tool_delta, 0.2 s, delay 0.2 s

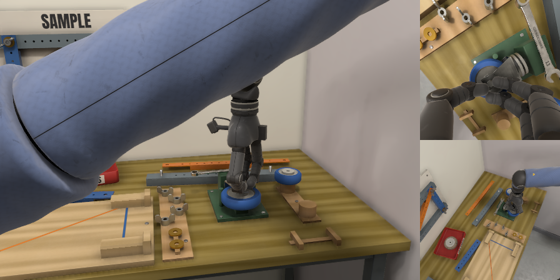R 72 363 778, 0 100 -1, 41 1 91, 0, tips 0 -13 159, 15 13 161, -15 2 157. Base. Camera 434, -1 30 95, 100 2 0

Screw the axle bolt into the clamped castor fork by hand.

R499499501500499522500t500505497i500492497m500500500 B500500500
